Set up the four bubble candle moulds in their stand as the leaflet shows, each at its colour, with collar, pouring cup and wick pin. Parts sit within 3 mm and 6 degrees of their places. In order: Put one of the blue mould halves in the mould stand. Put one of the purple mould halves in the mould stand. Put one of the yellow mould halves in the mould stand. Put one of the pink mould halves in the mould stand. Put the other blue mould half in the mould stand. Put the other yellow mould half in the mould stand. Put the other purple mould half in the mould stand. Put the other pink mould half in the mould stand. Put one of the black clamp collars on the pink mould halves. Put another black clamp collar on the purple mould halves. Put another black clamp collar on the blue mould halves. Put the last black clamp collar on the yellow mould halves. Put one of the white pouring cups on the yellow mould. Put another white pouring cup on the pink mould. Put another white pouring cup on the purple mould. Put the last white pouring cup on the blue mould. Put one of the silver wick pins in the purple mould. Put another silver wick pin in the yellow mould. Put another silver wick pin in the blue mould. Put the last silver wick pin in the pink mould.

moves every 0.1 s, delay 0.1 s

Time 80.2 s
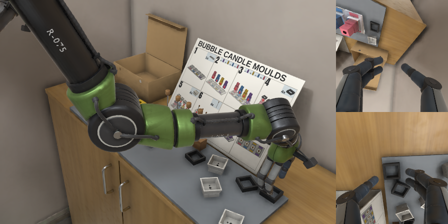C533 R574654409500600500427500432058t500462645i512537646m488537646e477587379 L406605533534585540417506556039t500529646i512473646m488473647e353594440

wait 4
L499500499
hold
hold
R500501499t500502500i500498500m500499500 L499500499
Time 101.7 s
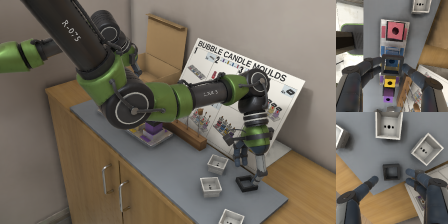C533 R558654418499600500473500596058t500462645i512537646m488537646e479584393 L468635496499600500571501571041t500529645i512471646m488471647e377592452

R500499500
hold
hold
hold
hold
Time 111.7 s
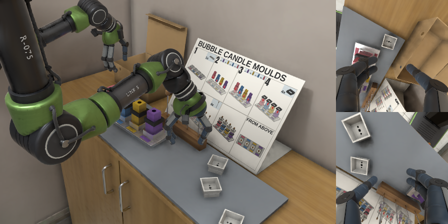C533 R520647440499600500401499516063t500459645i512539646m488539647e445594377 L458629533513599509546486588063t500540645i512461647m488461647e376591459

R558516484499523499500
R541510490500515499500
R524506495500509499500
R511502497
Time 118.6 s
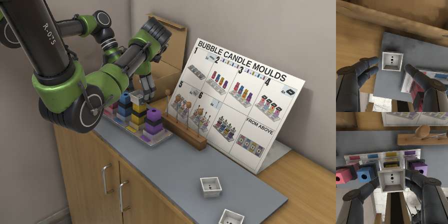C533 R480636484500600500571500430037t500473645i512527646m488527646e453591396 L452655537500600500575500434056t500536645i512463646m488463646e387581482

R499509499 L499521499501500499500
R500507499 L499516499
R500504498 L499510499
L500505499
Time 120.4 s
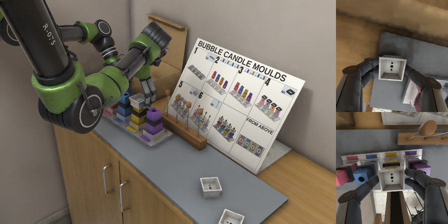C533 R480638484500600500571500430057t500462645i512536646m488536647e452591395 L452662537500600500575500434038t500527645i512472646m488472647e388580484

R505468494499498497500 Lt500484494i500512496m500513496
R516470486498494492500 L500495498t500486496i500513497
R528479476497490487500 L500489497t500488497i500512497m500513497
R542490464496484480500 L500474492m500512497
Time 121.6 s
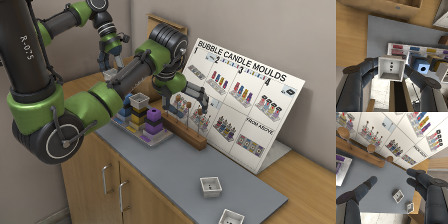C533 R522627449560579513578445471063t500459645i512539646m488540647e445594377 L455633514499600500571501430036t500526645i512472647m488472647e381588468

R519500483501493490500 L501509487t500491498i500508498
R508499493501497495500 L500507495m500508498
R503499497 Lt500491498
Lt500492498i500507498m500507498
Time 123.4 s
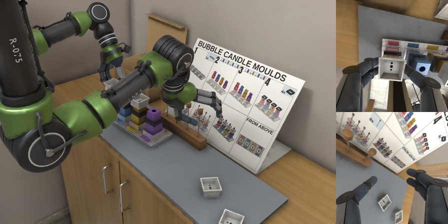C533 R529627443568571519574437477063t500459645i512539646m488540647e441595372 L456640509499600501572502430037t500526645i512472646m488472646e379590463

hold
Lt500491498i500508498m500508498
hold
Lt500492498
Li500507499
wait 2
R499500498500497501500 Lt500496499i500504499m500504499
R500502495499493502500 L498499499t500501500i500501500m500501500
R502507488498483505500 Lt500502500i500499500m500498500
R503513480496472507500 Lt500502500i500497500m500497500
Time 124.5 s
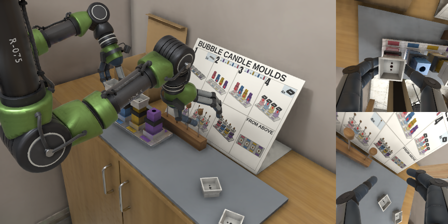C533 R529627443566572521575437479063t500459645i512539646m488540647e441595372 L456640509499600501572502430038t500527645i512472646m488472646e379590463

R504519472494461503500 Lt500503500i500496500m500496500
R505524466491453497500 L500499500t500509500i500492500m500492500
R505526464486448489500 L500494500t500511500i500491500m500492500
R504526464480445485500 L499488500m500493500
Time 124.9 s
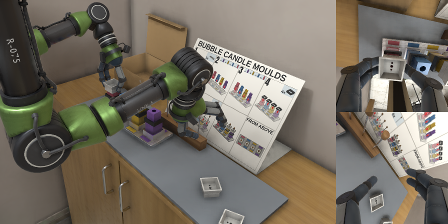C533 R530633435551576540579440514063t500459645i512539646m488540647e442595373 L455640509499600501572502430046t500531645i512468647m488468647e379590463

R503525467472444486500 L498476502
R503523470466445492500 L497466506501499499500
R504522472460449503500 L494463518502496498500
R505521473457454512500 L490466532504494496500
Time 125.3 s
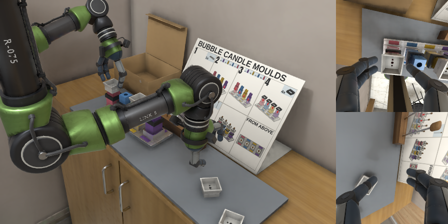C533 R531642424533582546541444571063t500459645i512539646m488540647e443595373 L455633509499600502572502431061t500540645i512461647m488462646e379590464

R506520475459460515500 L486469549506491494500
R505517478465466513500 L483470561508488493500
R502512484475476508500 L480469568510487492500
R500507489485484503500 L478469569510487492500
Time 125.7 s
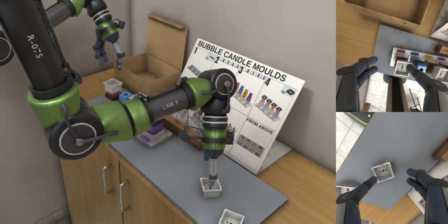C533 R533650414503599513502487599063t500459645i512539646m488540647e456593381 L452622524505600507578501438061t500540645i512461647m488461646e379588469

L479471562510488493500
L483476552509489494500
L489484536
R500500500500500499500 L494490522504496498500
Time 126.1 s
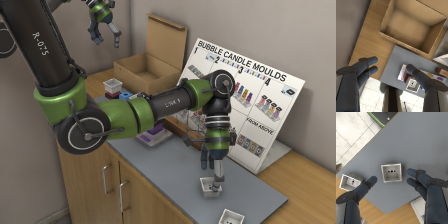C533 R532652411499600500489500599063t500459645i512539646m488540647e458592383 L446612546512597519587500450062t500540645i512461647m488461646e379586476

hold
hold
R499499499
hold
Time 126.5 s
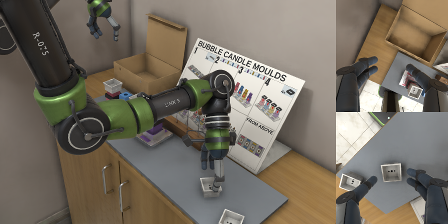C533 R533652412500600500489500599063t500459645i512539646m488540647e458592383 L445610552513597523588500453062t500540645i512461647m488461646e379585479

hold
hold
R499501499
R499505499t500505500i500496500m500496500
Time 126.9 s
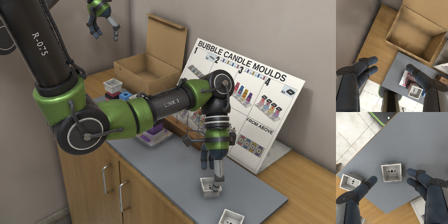C533 R532652411500600500489500599063t500459645i512539646m488540647e457592383 L445610552513597523588500453062t500540645i512461647m488461646e379585479

R499511499t500502500i500498500m500498500
R499517499t500507500i500495500m500495500
R500520499t500499500i500500501m500499500
R499521499t500499500i500501500m500501500
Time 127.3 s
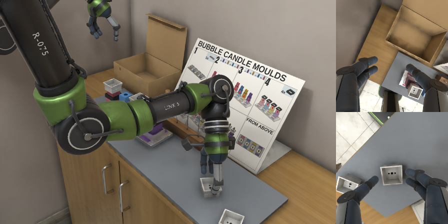C533 R532657411500600500489500599056t500463645i512536646m488536647e457592383 L445610552513597523588500453062t500540645i512461647m488461646e379585479

R499517499i500501500m500501500
R499511499m500501500
R500505500
hold
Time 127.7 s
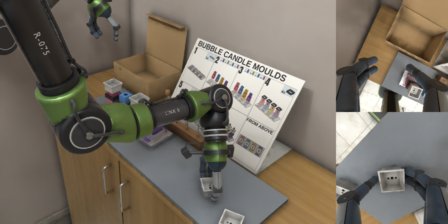C533 R533662411500600500489500599058t500462645i512537647m488537647e458592383 L445610552513597523588500453062t500540645i512461647m488461646e379585479

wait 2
Rt500508500i500492500m500492500
Rt500503500i500498500m500498500
Rt500512498i500491499m500491499
Rt500505500i500495500m500495500
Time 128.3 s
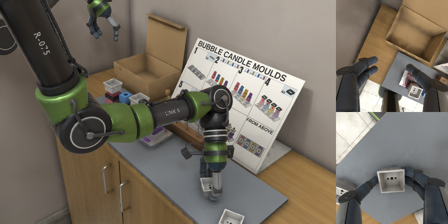C533 R533662411500600500489500599050t500466646i512533647m488533647e458592383 L445610552513597523588500453062t500540645i512461647m488461646e379585479

Rt500505500i500495500
Rt500503501i500496500m500496500
Rt500509498i500493499m500493499
Rt500519494i500486496m500486496
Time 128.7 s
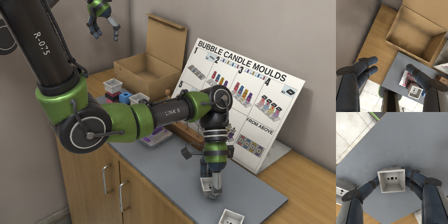C533 R533662411500600500489500599039t500472645i512528647m488528647e458592383 L445610552513597523588500453062t500540645i512461647m488461646e379585479

R499496499t500523491i500482495m500482495
R498490500500499500500t500518494i500485496m500485496
R495482504500494500500i500484496
R490474512500486500500t500515496i500485496
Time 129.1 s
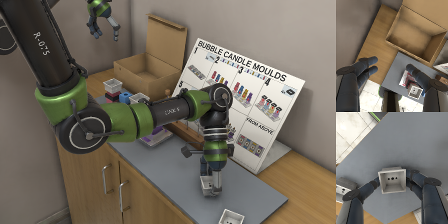C533 R532661412500600500488500599035t500475644i512527646m488527646e458592383 L445610552513597523588500453062t500540645i512461647m488461646e379585479

R482471524500473500500t500514497i500486497m500486497
R473471538500459500500t500513497i500487497m500487497
R465473548500448500500i500488497m500488497
R460474555501441500500t500512497i500490498m500490498
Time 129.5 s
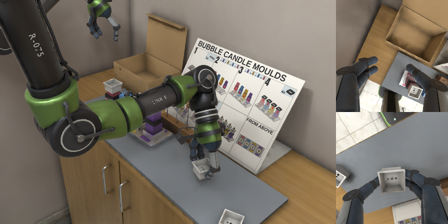C533 R527651421500600500456500590036t500474645i512527646m488527646e453593382 L445610552513597523588500453062t500540645i512461647m488461646e379585479

R458474557501437500500t500511497i500491498m500491498
R458473558501435500500t500510497m500492498
R458473558501435500500t500509498i500492498
R458473559501435500500m500492498
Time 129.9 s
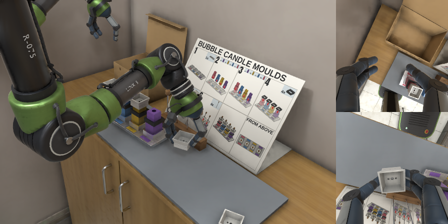C533 R513643441500600499407500537036t500473645i512527646m488527646e446594379 L445610552513597523588500453062t500540645i512461647m488461646e379585479

R458473559501435501500
R459473558501436501500
R463479552501442501500t500509498m500493498
R469489544502452500500
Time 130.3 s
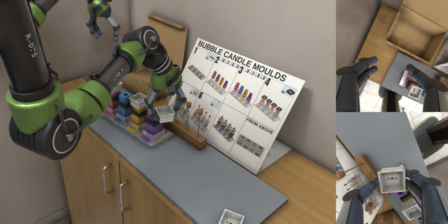C533 R500634461500600498407499463036t500473645i512527646m488527646e444594379 L445610552513597523588500453062t500540645i512461647m488461646e379585479

R478500531502466500500
R487508518502480501500
R493510508501490501500
hold
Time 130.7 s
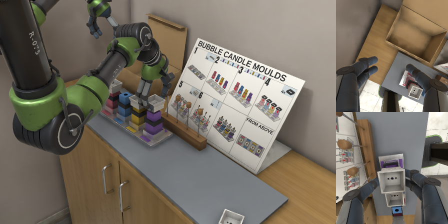C533 R493634471500600499428500431037t500473645i512527646m488527646e445594382 L445610552513597523588500453062t500540645i512461647m488461646e379585479

hold
hold
R500500499
hold
hold
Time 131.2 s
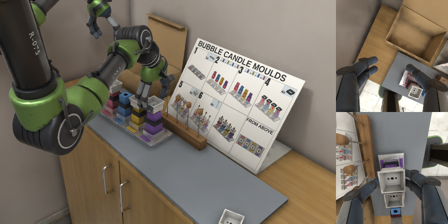C533 R492635472500600500429500429037t500473645i512527646m488527646e445594382 L445610552513597523588500453062t500540645i512461647m488461646e379585479

R501500499500499501500
R501502500499498501500
R501504500
R500507500
R500509499
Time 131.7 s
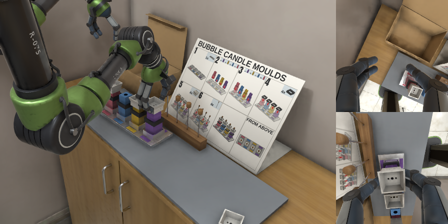C533 R493636472499600499430498428037t500473645i512527646m488527646e445594382 L445610552513597523588500453062t500540645i512461647m488461646e379585479

R499509499
R499508498
hold
R500502499
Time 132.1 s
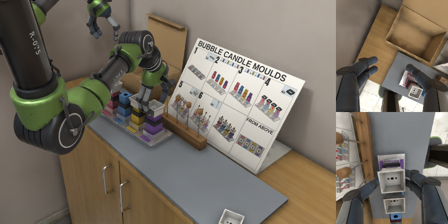C533 R493639472499600499430498428037t500473645i512527646m488527646e445594382 L445610552513597523588500453062t500540645i512461647m488461646e379585479

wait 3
Rt500505499i500496499m500496499
R500499499t500501500i500500501m500500501
Rt500498500i500501500m500501500
Rt500497500i500503500m500503500
Rt500496500i500504500m500504500
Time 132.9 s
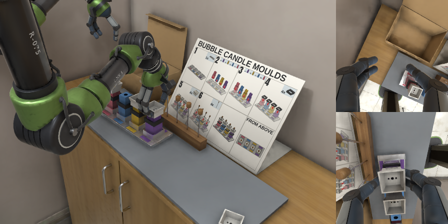C533 R493639472499600499431498428039t500472645i512528647m488528647e445594382 L445610552513597523588500453062t500540645i512461647m488461646e379585479

R499499499t500492500i500508500m500508500
R499494499t500489500i500510500m500509500
R499488498m500508500
R501477497500501500500
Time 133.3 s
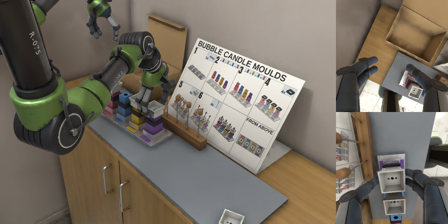C533 R493639472499600499430498428053t500465645i512535647m488535647e445594382 L445610552513597523588500453062t500540645i512461647m488461646e379585479

R504470492500503500500
R510476481500507500500
R518489468500512500500
R527504452500519500500
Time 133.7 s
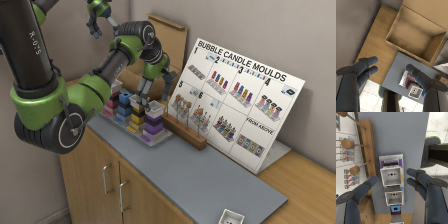C533 R494631470499600499428499430063t500459645i512539647m488539647e445594382 L445610552513597523588500453062t500540645i512461647m488461646e379585479

R534512440500524500500
R537517432500527500500
R539518429499529499500
R540519429499529499500
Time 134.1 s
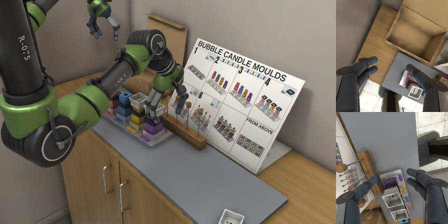C533 R504634452498600500413498450063t500459645i512539647m488539647e441595373 L445610552513597523588500453062t500540645i512461647m488461646e379585479

R540519429499529499500
R540519429500529499500
R540519428500529499500
R540520428499529499500
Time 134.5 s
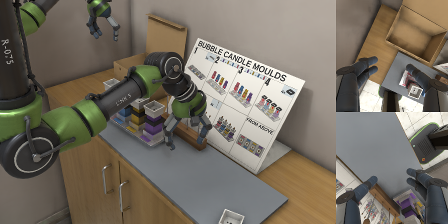C533 R517640428498600500402498482063t500459645i512539647m488540647e436594368 L445610552513597523588500453062t500540645i512461647m488461646e379585479

R540520428499529499500
R540519429499529499500
R540518430499529499500
R536516437499526499500
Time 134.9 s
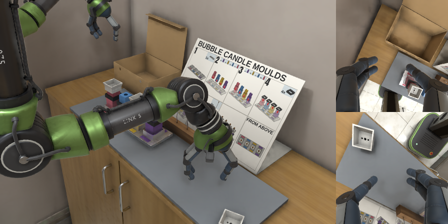C533 R530647403498600501401498516063t500459645i512540647m488540647e435594370 L445610552513597523588500453062t500540645i512461647m488461646e379585479

R530514447498522499500
R520509464499515499500
R512505478499509499500
hold
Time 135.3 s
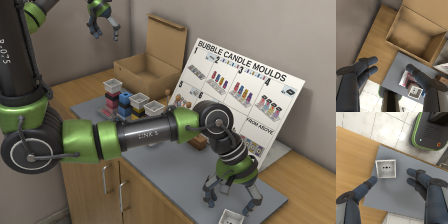C533 R541652385499600501409499542063t500459645i512540647m488540647e441595372 L445610552513597523588500453062t500540645i512461647m488461646e379585479

R501500496499501499500
hold
hold
R499502499
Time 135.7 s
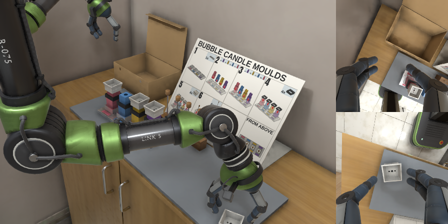C533 R542653382500600500411499545063t500459645i512540647m488540647e442595372 L445610552513597523588500453062t500540645i512461647m488461646e379585479

R499505499t500505500i500496500m500496500
R499511499t500502500i500498500m500498500
R499516499500500499500t500506499i500495499m500495499
R499520500t500499500i500499500m500499500
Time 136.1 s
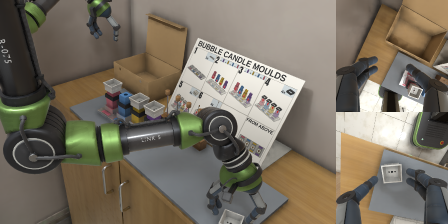C533 R542654382500600500410500545058t500462645i512538647m488538647e442595372 L445610552513597523588500453062t500540645i512461647m488461646e379585479

R499521500i500501500m500501500
R499516500i500502500m500502500
R499511499i500501500m500501500
hold
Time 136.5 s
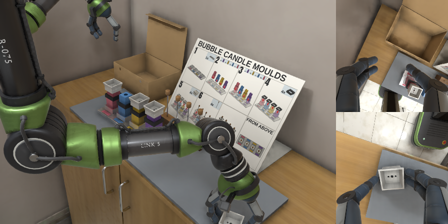C533 R542661382500600500410500544058t500462645i512537647m488537646e442595372 L445610552513597523588500453062t500540645i512461647m488461646e379585479

hold
hold
hold
Rt500508500i500492500m500492500
Rt500503500i500498500m500498500
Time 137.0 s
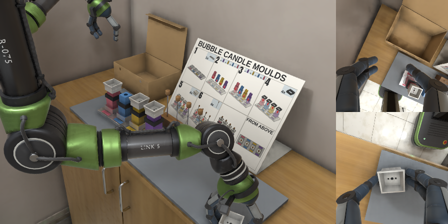C533 R542662382500600500410500545059t500461645i512537646m488538646e442595372 L445610552513597523588500453062t500540645i512461647m488461646e379585479

Rt500512498i500491499m500491499
Rt500505500i500495500m500495500
hold
Rt500503501i500496500m500496500
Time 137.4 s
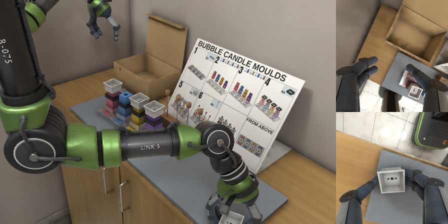C533 R542662382500600500410500545043t500470644i512530646m488530646e442595372 L445610552513597523588500453062t500540645i512461647m488461646e379585479

Rt500506499i500496499m500496499
Rt500517495i500487497m500487497
Rt500524490i500481494m500481494
Rt500521492i500482495m500483495
R500496500t500518494
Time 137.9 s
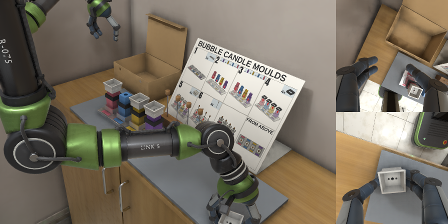C533 R542662382500600500410500545036t500474644i512527646m488527646e442595372 L445610552513597523588500453062t500540645i512461647m488461646e379585479

R499491500t500516495i500483496m500483496
R496479505500498500500i500484496m500484496
R490464513500496500500t500515495m500485496
R481456526500492500500t500515496i500485496
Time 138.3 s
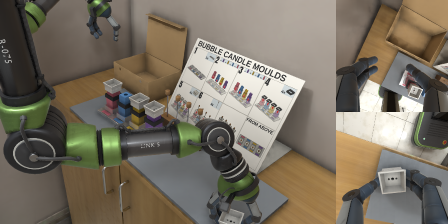C533 R542660382500600500410500544035t500475644i512527646m488527646e441595372 L445610552513597523588500453062t500540645i512461647m488461646e379585479

R470458541500487500500t500514496i500486496m500486496
R462465554500483501500m500486497
R456472562500480501500t500514496i500487497m500487497
R454477566500479501500
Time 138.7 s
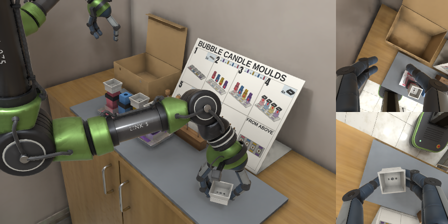C533 R534646395501600499405501532036t500474644i512527646m488527646e436594370 L445610552513597523588500453062t500540645i512461647m488461646e379585479

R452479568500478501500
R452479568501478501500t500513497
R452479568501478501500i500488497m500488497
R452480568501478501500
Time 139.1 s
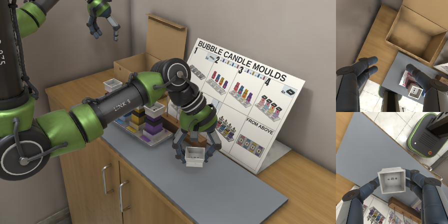C533 R519638418501600499400501508036t500474644i512527646m488527646e434594367 L445610552513597523588500453062t500540645i512461647m488461646e379585479

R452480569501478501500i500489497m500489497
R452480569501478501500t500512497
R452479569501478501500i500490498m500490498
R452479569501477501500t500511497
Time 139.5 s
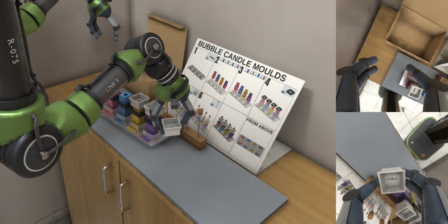C533 R504632441501600499402501482036t500474645i512527646m488527646e438595369 L445610552513597523588500453062t500540645i512461647m488461646e379585479

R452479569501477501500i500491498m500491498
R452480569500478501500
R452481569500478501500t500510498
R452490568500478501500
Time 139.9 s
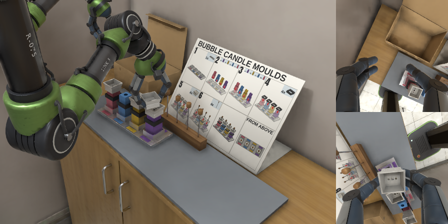C533 R488625465501600499410501457036t500473645i512527646m488527646e443594380 L445610552513597523588500453062t500540645i512461647m488461646e379585479

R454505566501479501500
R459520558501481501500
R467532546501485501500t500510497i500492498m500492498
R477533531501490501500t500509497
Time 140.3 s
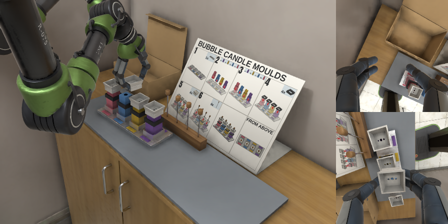C533 R474625488501600499423500437036t500473645i512527646m488527646e444592395 L445610552513597523588500453062t500540645i512461647m488461646e379585479

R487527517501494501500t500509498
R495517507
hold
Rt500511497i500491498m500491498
